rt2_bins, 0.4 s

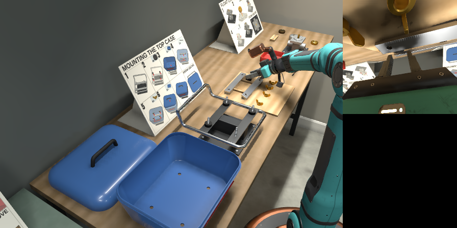R 507 -546 31, 80 -12 -59, 14 99 0, 39. Camera 164 787 786, 41 -69 -60, -86 -51 0

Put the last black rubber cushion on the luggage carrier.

0 128 129 131 128 128 128 165
